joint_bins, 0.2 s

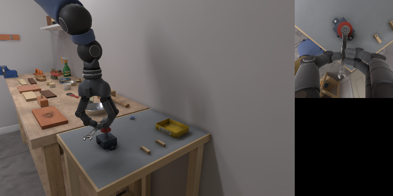R joints 138 -8 120 133 41 20 -130, 472 -546 111, 1 -4 -100, 14 -99 4, 5, tips 0 -16 159, 15 12 161, -15 12 161. Torso joints 612. Base. Camera -61 -886 405, 92 27 -29, 29 -96 1

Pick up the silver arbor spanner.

127 129 126 127 129 127 116 1 128 128 128 128 128 128 128 128 128 128 128 128 128
